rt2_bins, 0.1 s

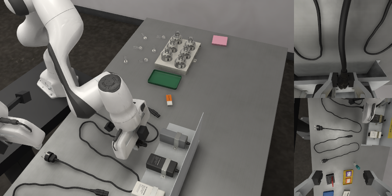R 530 -121 1190, 15 27 -95, 95 24 22, 80. L 662 178 941, 24 9 -97, -19 98 4, 18. Camera 1051 -300 1804, -41 56 -72, 82 57 -2

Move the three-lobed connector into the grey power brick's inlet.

0 128 128 128 128 128 128 0 127 134 128 108 123 128 255
